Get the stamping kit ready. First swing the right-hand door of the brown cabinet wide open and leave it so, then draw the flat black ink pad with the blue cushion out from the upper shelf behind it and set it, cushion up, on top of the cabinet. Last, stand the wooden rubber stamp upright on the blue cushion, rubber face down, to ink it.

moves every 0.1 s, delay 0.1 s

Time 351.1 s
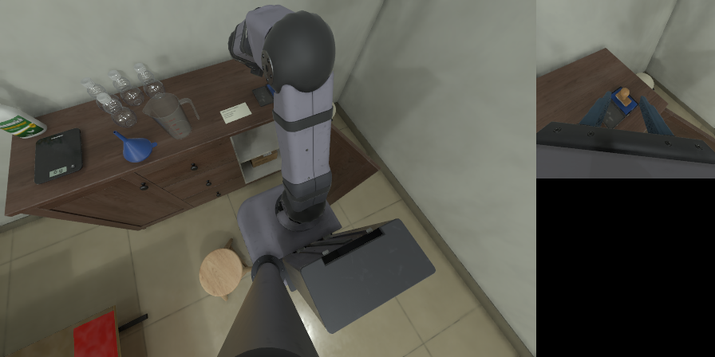C569 R505624415529571564591500459066e511538306

hold
hold
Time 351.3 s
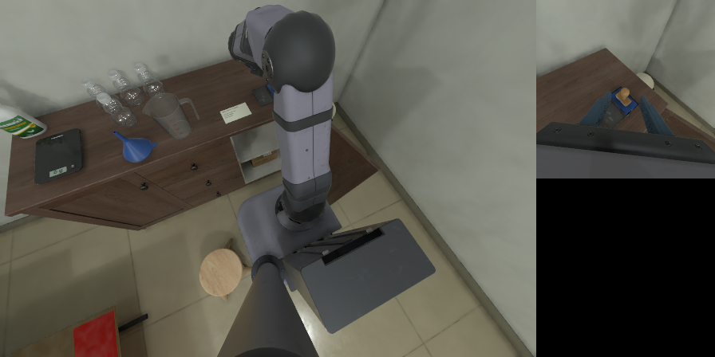C569 R505624415529571564591500459066e511538306

hold
hold
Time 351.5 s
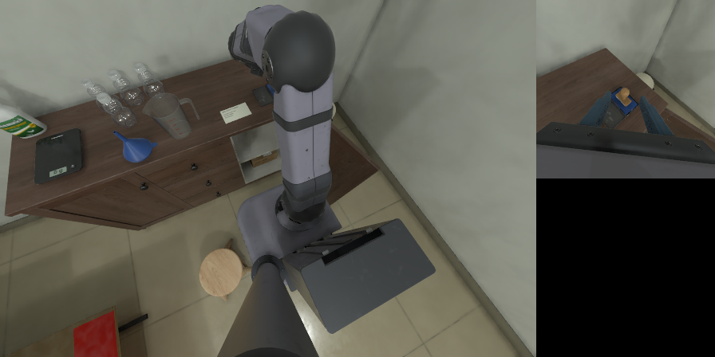C569 R505624415529571564591500459066e511538306

done
